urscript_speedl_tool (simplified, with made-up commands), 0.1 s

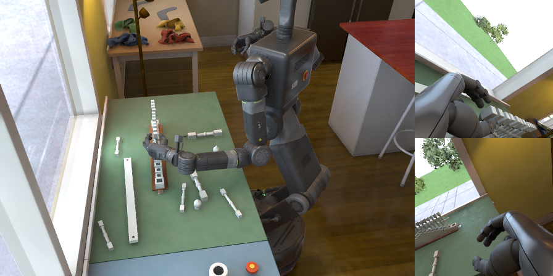R 169 816 1890, -32 50 -81, -93 0 37, 24, tips 15 27 124, 24 66 125, 6 66 125, -10 40 66, -22 39 59. L -221 923 1262, -19 5 98, 98 -4 19, 26, tips 16 -26 124, 25 -67 125, 6 -67 125, -10 -40 61, -22 -40 56. Base. Camera 1893, 0 59 80, 100 0 0

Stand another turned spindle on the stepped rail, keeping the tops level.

right: speedl(in_tool([0.000, 0.000, 0.000, 0.00, 0.00, 0.00]), a=5)
right: rq_move(190)
right: set_thumb([0.000, 0.000, 0.000])
right: set_index([0.000, 0.000, 0.000])
right: set_middle([0.000, 0.000, 0.000])
right: set_ring([0.000, 0.000, 0.000])
right: set_little([0.000, 0.000, 0.000])
left: speedl(in_tool([0.047, -0.009, -0.052, 0.00, 0.00, 0.00]), a=5)
left: rq_move(189)
left: set_thumb([0.000, 0.000, 0.000])
left: set_index([0.000, 0.000, 0.000])
left: set_middle([0.000, 0.000, 0.000])
left: set_ring([0.000, 0.000, 0.000])
left: set_little([0.003, 0.006, 0.012])
set_base([0.000, 0.000, 0.00])
